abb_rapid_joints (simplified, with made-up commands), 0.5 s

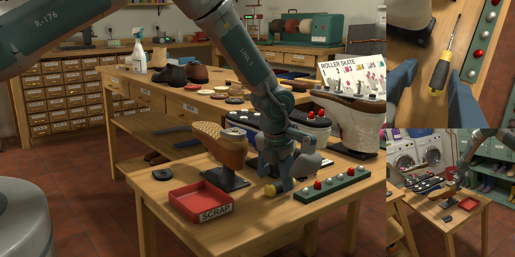R joints 29 56 85 13 21 160, 655 -326 30, 31 -8 -95, -35 -94 -3, 67. Torso joints 176. Camera -144 -575 447, 79 53 -31, 55 -84 -3
MoveAbsJ [29.1,56.1,85.2,12.6,20.9,160.3], v10, fine, tool0;
g_MoveTo 66.9;
Set_torso [176.2];

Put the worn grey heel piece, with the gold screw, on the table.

MoveAbsJ [31.2,49.6,88.4,23.3,21.4,109.7], v150, fine, tool0;
g_MoveTo 68.1;
